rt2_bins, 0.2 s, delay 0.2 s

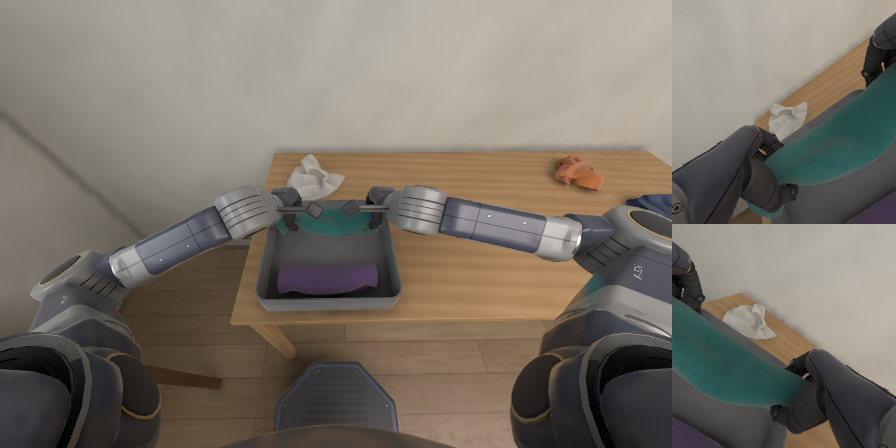R 479 -90 979, 13 9 -99, 99 4 13, 28, tips 15 28 124, 21 70 126, 4 71 125, -13 65 122, -28 67 110. L 478 106 977, 14 -9 -99, -99 4 -14, 31, tips 15 -24 124, 21 -70 125, 4 -71 126, -12 -66 122, -28 -67 109. Base. Head 0 52. Camera 108 4 1427, 62 0 -79, 0 -100 0

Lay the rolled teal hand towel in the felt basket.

0 128 127 128 128 128 128 181 128 128 128 128 128 128 128 128 128 128 128 128 128 128 128 128 127 128 128 128 128 175 128 128 128 128 128 128 128 128 128 128 128 128 128 128 128 128 128 128 128 128
